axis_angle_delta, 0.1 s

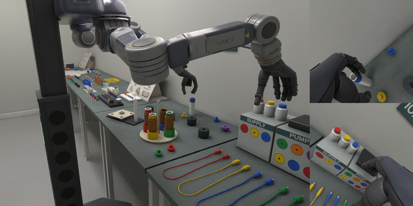R 451 -572 1064, 0 0 -100, 100 0 0, 96, tips 15 -12 123, 21 106 124, 4 106 125, -13 107 122, -28 104 102. L 601 -1 948, 0 0 -100, -99 13 0, 40, tips 15 -19 124, 24 -75 125, 6 -75 126, -10 -40 66, -21 -39 59. Base. Camera -179 -942 1245, 48 83 -29, 86 -51 -1

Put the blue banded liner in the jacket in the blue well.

right position: 0.0 0.0 0.0
left position: 4.2 2.7 -1.0; rotation: -0.32 -0.92 0.21 0.2; thumb: 0.0 -0.1 0.0; index: 0.0 0.0 0.0; middle: 0.0 0.0 0.0; ring: 0.0 0.0 0.0; little: 0.0 0.0 0.0
